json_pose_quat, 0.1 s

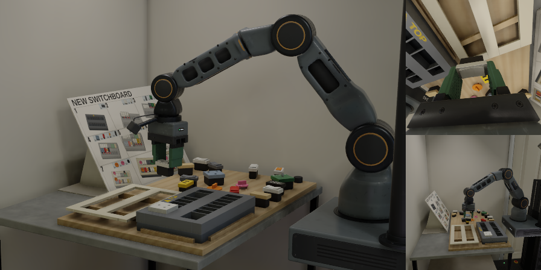R 547 123 127, 0 0 -100, 97 -23 0, 48. Base. Camera -374 1537 504, 49 -85 -18, -86 -50 1
{"arm": {"position": [0.547, 0.123, 0.127], "rotation": [0.000, 0.784, 0.621, 0.002], "gripper": 0.048}, "base": [0.000, 0.000, 0.000]}

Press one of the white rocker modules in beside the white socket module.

{"arm": {"position": [0.509, 0.171, 0.127], "rotation": [-0.004, 0.759, 0.651, 0.003], "gripper": 0.038}}
